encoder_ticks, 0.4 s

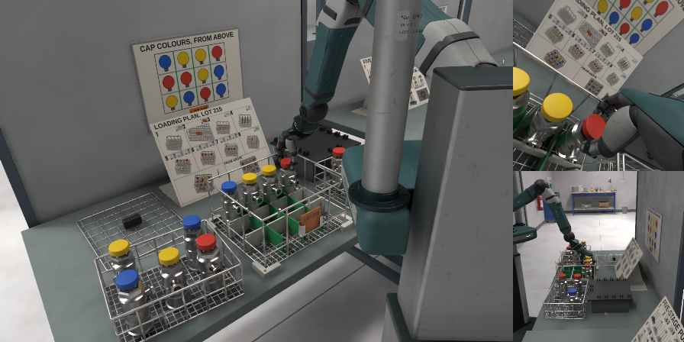R joints -32 51 108 -17 4, 529 311 900, -1 4 -100, 88 48 1, 48, tips 15 14 125, 24 79 126, 7 75 125. Torso joints 757. Base. Camera -559 307 1443, 88 9 -46, 7 -100 -6
1687,2629,3281,1858,2091,48,15,14,125,24,79,126,7,75,125,757,0,0,2048

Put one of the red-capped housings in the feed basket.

1686,2628,3274,1869,2093,53,15,14,125,24,79,125,6,87,126,757,0,0,2048
